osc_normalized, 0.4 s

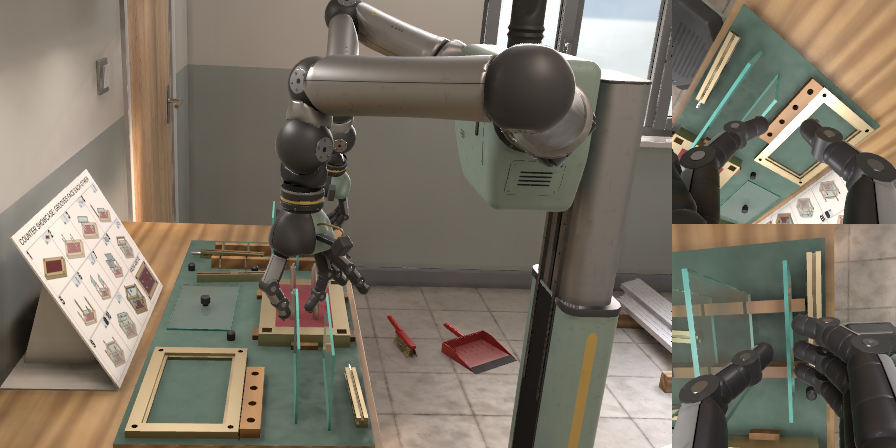R 387 -296 122, 8 -35 -93, -100 -3 -8, 15, tips 0 -17 145, 23 15 146, 0 15 146, -23 15 146. L 457 386 218, 0 -1 -100, 82 57 0, 26, tips 0 23 145, 23 -102 129, 0 -21 146, -23 -99 132. Base. Camera 479 1323 656, -7 -95 -32, -100 6 5

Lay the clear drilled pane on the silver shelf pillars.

[-0.008, 0.006, -0.091, 0.000, 0.000, 0.000, 0.76, 0.000, 0.000, 0.000, 0.000, 0.000, 0.000, 0.000, 0.000, 0.000, 0.000, 0.000, 0.000, 0.000, 0.000, 0.000, 0.000, 0.000, 0.000, 0.59, 0.000, 0.000, 0.000, 0.000, 0.000, 0.000, 0.000, 0.000, 0.000, 0.000, 0.000, 0.000, 0.000, 0.000, 0.000]
